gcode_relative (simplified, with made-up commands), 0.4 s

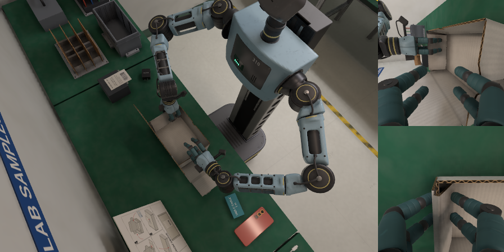R 421 -109 46, 0 0 -100, -5 100 0, 21, tips 19 -15 128, 19 22 130, -19 22 130, -19 -15 129. L 446 102 113, 4 -92 -38, -2 38 -93, 40, tips 18 28 131, 19 -29 131, -19 -28 131, -19 28 131. Base. Camera 663 366 1102, -24 -32 -91, -83 56 2

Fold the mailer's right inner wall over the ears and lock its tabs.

T1 G91 G1 X-0.2 Y-0.4 Z0.1 A0.0 B0.0 C0.0 S5.2
T1 M100 (thumb) 0.0 0.8 -1.3
T1 M100 (index) 0.0 -1.0 0.0
T1 M100 (middle) 0.0 -1.1 -0.3
T2 G91 G1 X0.5 Y-0.3 Z-10.5 A0.0 B0.0 C0.0 S40.1
